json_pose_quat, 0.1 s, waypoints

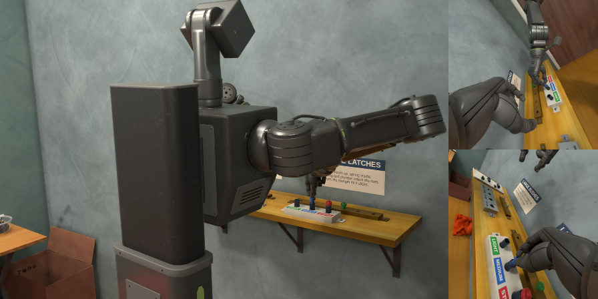R 486 8 70, 13 14 -98, 65 73 19, 0, tips 13 33 105, 18 47 105, 4 44 101, -9 34 55, -18 33 49. L 475 179 200, 6 -13 -99, -40 91 -14, 25, tips 13 -13 104, 13 -65 106, 5 -36 63, -8 -33 55, -18 -33 50. Camera -734 -759 504, 72 66 -20, 67 -74 -3
{"right": {"position": [0.486, 0.008, 0.070], "rotation": [0.036, 0.354, 0.930, 0.087], "gripper": 0.000, "thumb": [0.013, 0.033, 0.105], "index": [0.018, 0.047, 0.105], "middle": [0.004, 0.044, 0.101], "ring": [-0.009, 0.034, 0.055], "little": [-0.018, 0.033, 0.049]}, "left": {"position": [0.475, 0.179, 0.200], "rotation": [0.016, -0.204, 0.976, -0.071], "gripper": 0.025, "thumb": [0.013, -0.013, 0.104], "index": [0.013, -0.065, 0.106], "middle": [0.005, -0.036, 0.063], "ring": [-0.008, -0.033, 0.055], "little": [-0.018, -0.033, 0.050]}}

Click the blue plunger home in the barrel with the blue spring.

{"right": {"position": [0.486, 0.007, 0.060], "rotation": [0.037, 0.354, 0.931, 0.082], "gripper": 0.002, "middle": [0.003, 0.048, 0.105], "little": [-0.017, 0.033, 0.048]}, "left": {"position": [0.476, 0.179, 0.200], "rotation": [0.015, -0.204, 0.976, -0.070], "little": [-0.018, -0.033, 0.049]}}
